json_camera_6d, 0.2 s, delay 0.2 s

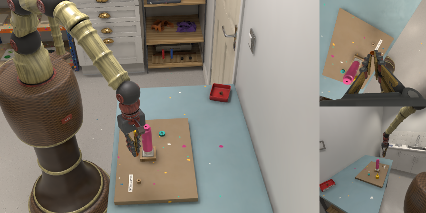R -97 165 1429, 4 76 65, -86 36 -37, 7. Base. Camera 1275, -4 -76 -65
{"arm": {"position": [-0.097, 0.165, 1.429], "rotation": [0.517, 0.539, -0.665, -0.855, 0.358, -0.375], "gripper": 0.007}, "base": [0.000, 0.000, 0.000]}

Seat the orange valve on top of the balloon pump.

{"arm": {"position": [-0.088, 0.102, 1.435], "rotation": [0.573, 0.520, -0.634, -0.819, 0.390, -0.420], "gripper": 0.006}, "base": [0.000, 0.000, 0.000]}
